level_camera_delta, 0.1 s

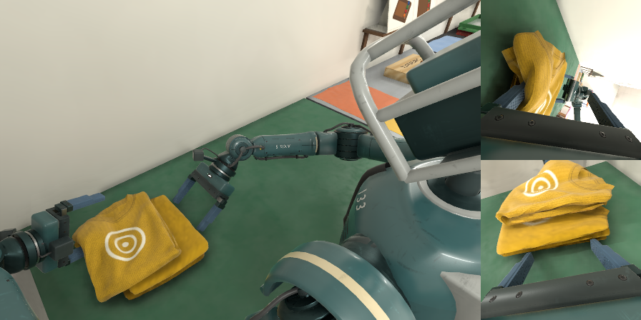R -137 611 570, -62 62 -48, -62 0 79, 110. L -319 532 467, 53 37 77, 22 -93 29, 110. Base. Camera 638, -1 62 79, 100 1 0

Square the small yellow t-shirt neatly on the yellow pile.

R497502493499498500500 L504502505502501497500 B500500500
